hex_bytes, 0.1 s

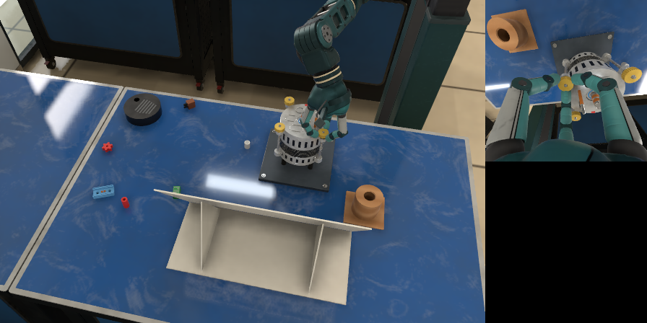R 187 805 739, 0 100 1, -63 0 77, 21, tips 0 -20 151, 16 9 151, -16 9 151. Base. Camera 981, -1 78 63, 100 1 0

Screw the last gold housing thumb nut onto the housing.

8008008007FE813ABAF5880080B7F47F38007F380E7FF7F3800800800
